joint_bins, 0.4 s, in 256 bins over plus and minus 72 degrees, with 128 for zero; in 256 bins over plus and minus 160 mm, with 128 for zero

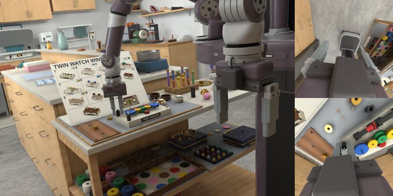R joints 50 46 37 78 -1 19 69, 317 -496 59, 0 -1 -100, -88 47 0, 21. L joints -2 23 27 107 0 23 2, 405 175 195, 0 0 -100, 0 -100 0, 94. Torso joints 787. Base. Camera 842 469 401, -56 -79 -26, -79 60 -10

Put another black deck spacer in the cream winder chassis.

129 117 127 136 129 133 124 58 128 128 128 128 128 128 128 255 128 128 128 128
